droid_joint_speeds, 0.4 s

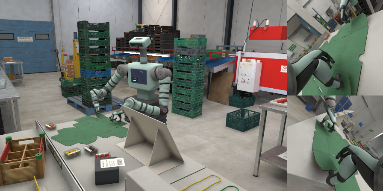R joints 11 41 -18 112 81 -69 -8, 412 -185 32, 10 14 -98, 56 81 18, 24, tips 12 13 91, 13 63 91, 5 36 63. L joints 12 12 -30 112 35 -77 26, 416 36 13, 14 -9 -99, -81 57 -17, 22, tips 12 -15 90, 14 -63 91, 5 -36 62. Torso joints 320. Base. Camera 1588 1294 655, -75 -62 -24, -64 77 1

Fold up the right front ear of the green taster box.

[0.24, -0.13, -0.14, 0.23, -0.21, -0.29, 0.60, 0.75, 0.003, 0.004, -0.002, 0.000, 0.000, 0.000, 0.000, 0.000, 0.000, 0.00, 0.00, 0.00, 0.00, 0.00, 0.00, 0.00, 0.69, 0.003, 0.002, 0.001, 0.000, 0.000, 0.000, 0.000, 0.000, 0.000, -0.001, 0.000, 0.000, 0.000]
